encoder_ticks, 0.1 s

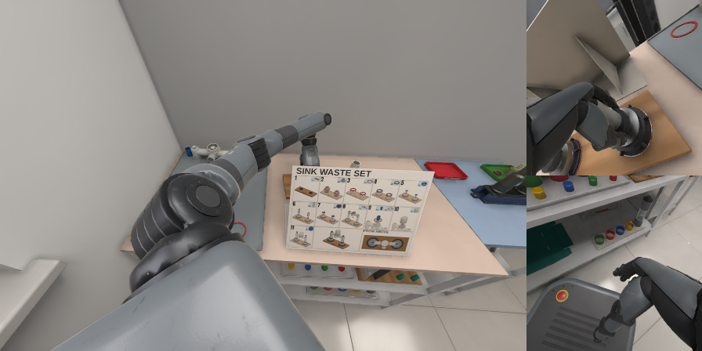R joints -14 13 -33 52 -148 16 -162, 190 -66 478, -37 37 -85, 90 -9 -43, 96, tips 17 -13 122, 29 106 123, 6 107 125, -18 107 121. L joints 49 48 -30 46 92 -106 -116, 570 401 903, 1 -1 -100, 46 89 0, 42, tips 17 -17 123, 26 -76 125, 6 -76 124, -13 -40 59. Torso joints 708. Base. Head 54 46. Camera 97 64 1465, 41 56 -72, 81 -59 0
1886,2193,1676,2639,362,2227,201,96,17,-13,122,29,106,123,6,107,125,-18,107,121,2605,2591,1705,2573,3097,845,723,42,17,-17,123,26,-76,125,6,-76,124,-13,-40,59,708,0,0,2048,2663,2569

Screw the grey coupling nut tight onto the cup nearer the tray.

1885,2193,1677,2640,360,2228,202,96,17,-13,122,29,106,124,6,107,125,-18,107,121,2627,2575,1688,2538,3083,832,685,27,17,-27,122,26,-71,124,6,-71,123,-13,-41,58,708,0,0,2048,2661,2569
